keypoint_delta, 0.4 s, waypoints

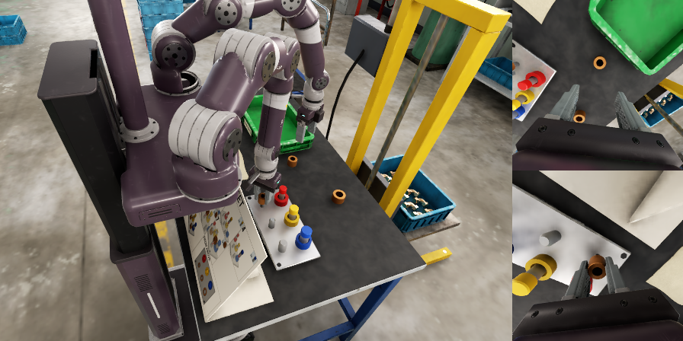R 65 802 683, 1 100 1, -87 0 50, 30. L 216 685 892, 0 100 1, 64 -1 76, 65. Base. Camera 1660, 4 70 71, 100 -5 0

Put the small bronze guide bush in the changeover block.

R499511500491499504509499494 L500500499 B500500500
